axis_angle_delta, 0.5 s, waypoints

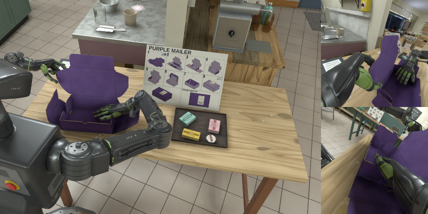R 470 -127 5, -19 18 -97, -7 98 20, 29, tips 55 104 74, 26 141 100, 4 153 102, -18 145 97, -40 123 85. L 541 167 175, -15 -79 -60, -93 31 -18, 53, tips 15 -13 125, 24 -81 125, 7 -81 125, -10 -40 66, -22 -39 60. Base. Camera -376 -567 1051, 70 17 -70, 28 -96 5

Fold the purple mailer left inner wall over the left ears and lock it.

right position: -0.1 -0.1 -0.2; rotation: 0.52 0.85 0.03 0.1; gripper: 2.8; thumb: 0.2 -0.1 0.1; index: 0.0 0.0 -0.1; middle: 0.0 0.0 0.0; ring: 0.0 0.0 0.0; little: 0.0 0.0 0.1
left position: -2.3 -0.2 0.0; rotation: 0.16 -0.99 -0.04 4.2; gripper: 5.2; thumb: 0.0 0.0 0.0; index: 0.0 0.1 0.0; middle: 0.0 0.0 0.0; ring: 0.0 0.0 0.0; little: 0.1 0.0 0.0
